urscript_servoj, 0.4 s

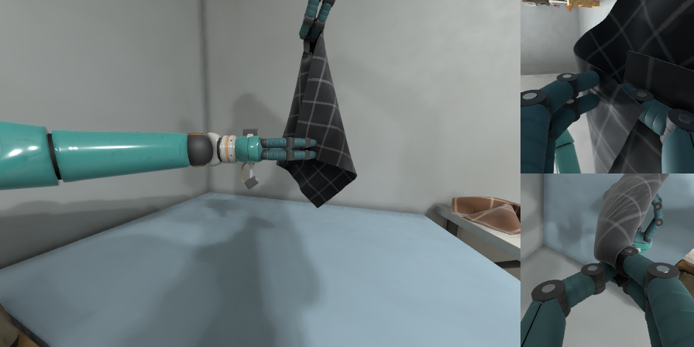R joints 134 60 -64 74 104 -102 -129, 559 -137 427, 31 20 -93, -95 4 -31, 0, tips 0 2 141, 12 1 146, -12 6 149. L joints 84 33 -54 69 -25 50 3, 549 -136 196, -16 -99 1, 99 -16 0, 15, tips 0 17 145, 12 -16 147, -12 -15 146. Torso joints 424. Base. Head -5 8. Camera 194 -8 197, 99 -9 -14, -9 -100 0
servoj([2.3374, 1.0394, -1.1216, 1.2906, 1.8236, -1.7739, -2.2491]) # right
rq_move(255) # right
set_thumb([0.000, 0.002, 0.141]) # right
set_index([0.012, 0.001, 0.146]) # right
set_middle([-0.012, 0.006, 0.149]) # right
servoj([1.4724, 0.5674, -0.9490, 1.1987, -0.4348, 0.8801, 0.0515]) # left
rq_move(225) # left
set_thumb([0.000, 0.017, 0.145]) # left
set_index([0.012, -0.016, 0.147]) # left
set_middle([-0.012, -0.015, 0.146]) # left
set_torso([0.424])
set_base([0.000, 0.000, 0.0000])
set_head([-0.0868, 0.1408])

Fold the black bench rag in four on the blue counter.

servoj([2.3381, 1.0387, -1.1221, 1.2903, 1.8229, -1.7747, -2.2486]) # right
set_thumb([0.000, 0.022, 0.128]) # right
set_index([0.012, -0.021, 0.133]) # right
set_middle([-0.012, -0.021, 0.133]) # right
servoj([1.4714, 0.5694, -0.9482, 1.1996, -0.4345, 0.8817, 0.0513]) # left
rq_move(253) # left
set_thumb([0.000, 0.008, 0.142]) # left
set_index([0.012, -0.009, 0.144]) # left
set_middle([-0.012, -0.009, 0.145]) # left
set_base([0.000, 0.000, 0.0002])
